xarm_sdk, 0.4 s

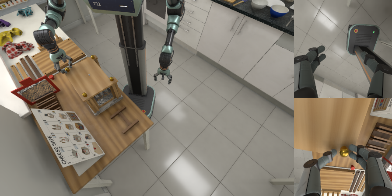R 295 -325 1041, 0 -1 -100, 91 -41 0, 30, tips 0 -24 146, 12 23 146, -12 23 147. L 114 289 829, 0 0 -100, 1 -100 0, 90, tips 0 54 145, 12 -53 147, -12 -53 147. Base. Camera 816 324 1734, -50 -12 -86, -20 98 -2
right.set_servo_cartesian([295.3, -325.3, 1041.0, 179.8, 0.3, 65.5])
right.set_gripper_position(203)
right.move_thumb(0.0, -24.2, 145.6)
right.move_index(11.5, 22.7, 146.3)
right.move_middle(-11.5, 23.1, 146.8)
left.set_servo_cartesian([114.3, 289.1, 829.2, 179.8, 0.0, 0.3])
left.set_gripper_position(605)
left.move_thumb(0.0, 54.1, 145.3)
left.move_index(11.5, -52.6, 146.7)
left.move_middle(-11.5, -52.9, 146.8)
base.move(0.0, 0.0, 0.0)

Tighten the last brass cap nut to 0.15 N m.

right.set_servo_cartesian([295.1, -327.6, 1040.6, 179.8, 0.2, 116.5])
right.set_gripper_position(202)
right.move_thumb(0.0, -24.4, 145.6)
right.move_index(11.5, 22.9, 146.3)
right.move_middle(-11.5, 23.0, 146.9)
left.set_servo_cartesian([114.4, 289.1, 829.2, 179.9, 0.0, 0.3])
left.set_gripper_position(607)
left.move_thumb(0.0, 54.1, 146.1)
left.move_index(11.5, -52.2, 146.5)
left.move_middle(-11.5, -53.2, 146.8)
base.move(-0.1, 0.1, 0.0)
